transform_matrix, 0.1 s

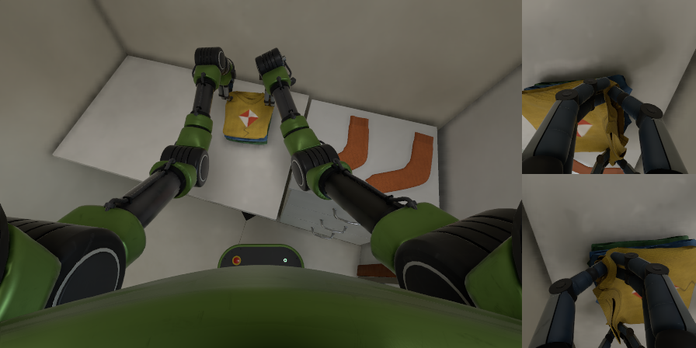R 729 -41 869, -1 0 -100, -98 17 1, 1, tips 0 -9 143, 12 10 145, -12 10 145. L 757 129 870, 3 -1 -100, 95 -31 3, 0, tips 0 6 145, 12 -7 147, -12 -8 145. Base. Camera 95 0 1572, 40 0 -92, 0 -100 0
right matrix: -0.174 -0.985 -0.008 0.729 -0.985 0.174 0.003 -0.041 -0.001 0.009 -1.000 0.869; gripper: 0.001; thumb: 0.000 -0.009 0.143; index: 0.012 0.010 0.145; middle: -0.012 0.010 0.145
left matrix: 0.306 0.951 0.031 0.757 0.952 -0.306 -0.008 0.129 0.002 0.033 -0.999 0.870; gripper: 0.000; thumb: 0.000 0.006 0.145; index: 0.012 -0.007 0.147; middle: -0.012 -0.008 0.145
base: 0.000 0.000 0.000

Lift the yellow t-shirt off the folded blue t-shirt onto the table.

right matrix: -0.167 -0.986 0.027 0.724 -0.986 0.166 -0.005 -0.041 0.000 -0.027 -1.000 0.888; gripper: 0.000; thumb: 0.000 0.001 0.138; index: 0.012 0.000 0.141; middle: -0.012 0.002 0.141
left matrix: 0.314 0.947 0.060 0.752 0.949 -0.314 -0.023 0.129 -0.003 0.064 -0.998 0.888; thumb: 0.000 -0.012 0.136; index: 0.012 0.008 0.140; middle: -0.012 0.002 0.141
